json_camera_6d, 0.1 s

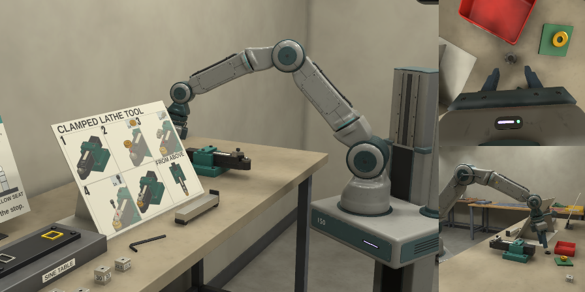R -174 39 1811, -26 94 23, -6 -25 97, 55. Base. Camera 1388, 0 -97 -25
{"arm": {"position": [-0.174, 0.039, 1.811], "rotation": [-0.964, -0.240, -0.118, -0.055, -0.253, 0.966], "gripper": 0.055}, "base": [0.000, 0.000, 0.000]}

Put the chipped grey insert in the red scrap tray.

{"arm": {"position": [-0.181, 0.048, 1.813], "rotation": [-0.966, -0.232, -0.116, -0.055, -0.252, 0.966], "gripper": 0.046}, "base": [0.000, 0.000, 0.000]}
